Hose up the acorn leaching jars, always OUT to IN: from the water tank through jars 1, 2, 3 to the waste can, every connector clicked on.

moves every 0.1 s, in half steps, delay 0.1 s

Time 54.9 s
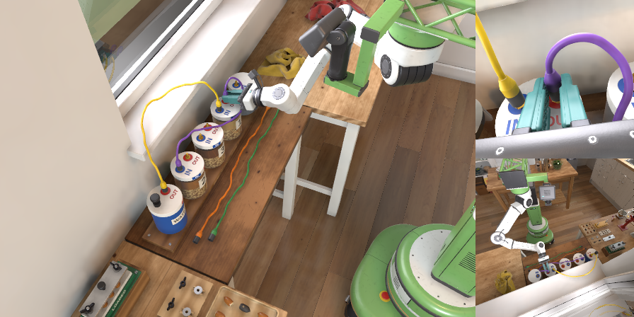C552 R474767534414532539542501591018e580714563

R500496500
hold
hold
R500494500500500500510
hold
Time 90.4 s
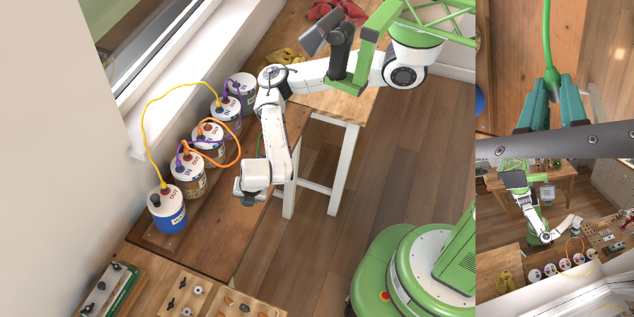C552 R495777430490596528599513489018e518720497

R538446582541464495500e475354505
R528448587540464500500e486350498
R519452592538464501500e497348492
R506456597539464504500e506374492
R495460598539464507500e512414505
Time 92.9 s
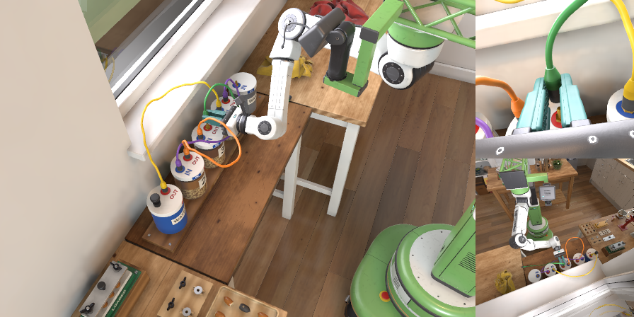C552 R459758502410515541542501591018e536700541

hold
hold
hold
hold
hold
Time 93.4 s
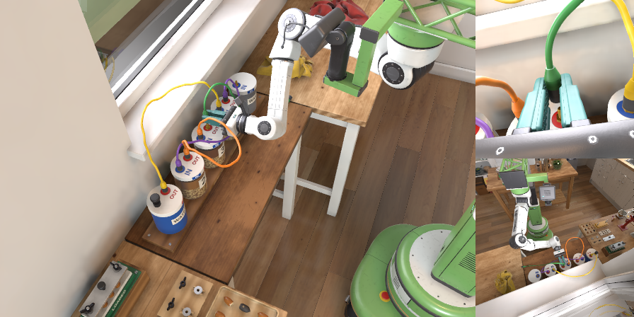C552 R459758501410515541542501591018e536700541

R501508498503500503500e503516500
R503518500505500504500e507532501
R503522500e508538499
R500518500e510530503
R500516500e512526505
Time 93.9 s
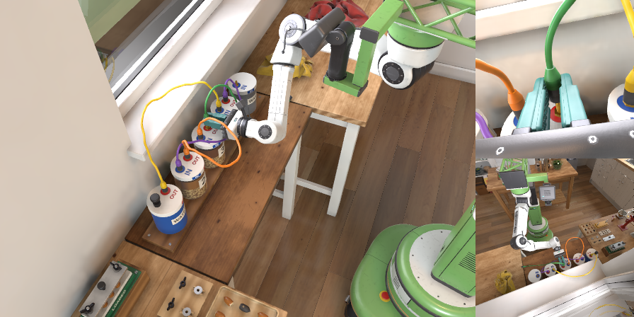C552 R459762501410513542542500591018e537705540

R500516500e513530503
R501516498e511528502
R500518500e511528502
R500522500e511526502
R502526501e514530502
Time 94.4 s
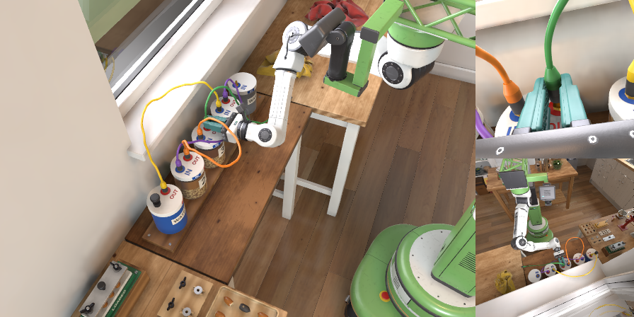C552 R459765501410512542542500591018e540712541

R501524498e514530502
R500530500e514528502
R500532500e514526502
R500534500e514524502
R500534500e510518501
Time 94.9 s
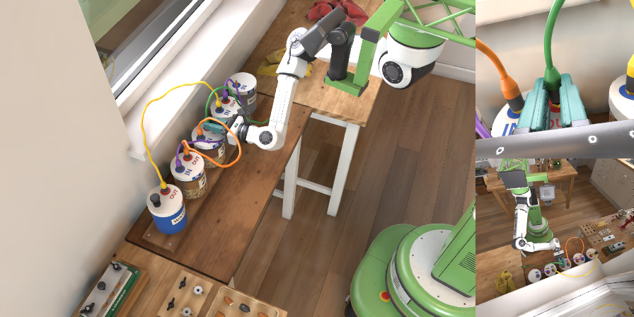C552 R459767501410509542542500591018e543719541

hold
hold
hold
R501512498e513512506
R501500498e522516511
R501496498e518510510
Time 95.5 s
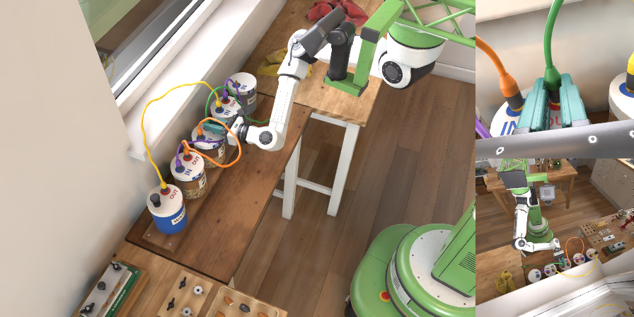C552 R459767501410510542542500591018e545721542

hold
hold
R500498500
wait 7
R500498500500500500510
hold
hold
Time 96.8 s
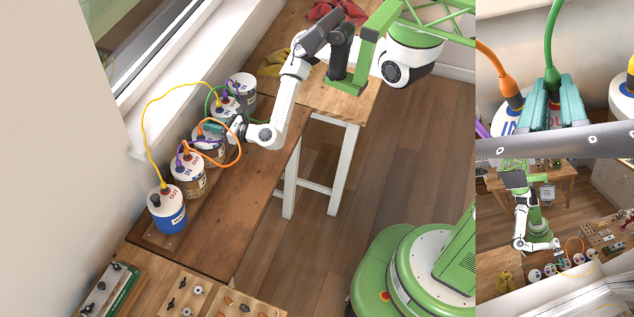C552 R459767501410514542542500591018e548723543

hold
hold
hold
hold
R516498493e516518503
R540492487e533532510
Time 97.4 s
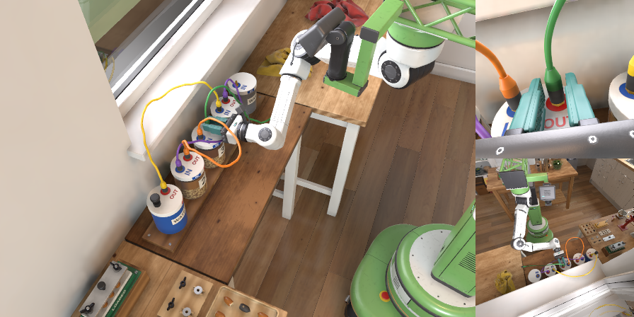C552 R459767501410513542542500591028e548723543

R566488491498492496500e548510533
R581484501495480488500
R576486515493468478500e583438579
R563494522492462472500e604434581
R551500523495458469500e611432571
